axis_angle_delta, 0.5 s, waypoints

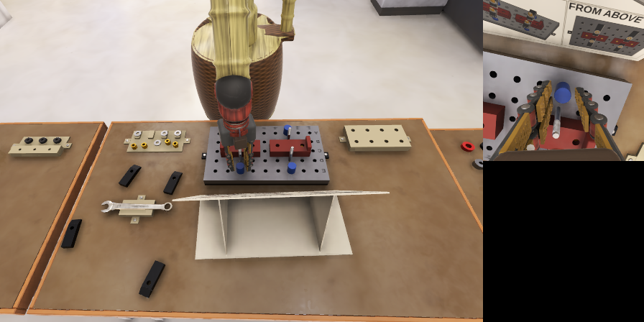R 506 22 72, 0 0 -100, 26 -97 0, 35. Base. Camera 958 61 709, -59 -4 -81, -2 100 -4

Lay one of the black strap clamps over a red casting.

position: 0.2 -7.0 7.0; rotation: 0.01 0.00 -1.00 7.7; gripper: 3.8
base: 0.0 0.0 0.0
